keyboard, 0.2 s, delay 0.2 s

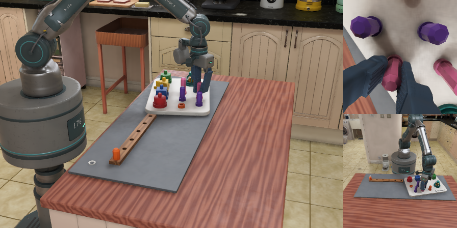R 102 606 1454, 0 100 0, -66 0 76, 19. Base. Camera 669, 0 44 90, 100 0 0

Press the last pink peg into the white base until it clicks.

> d2 r11 z10
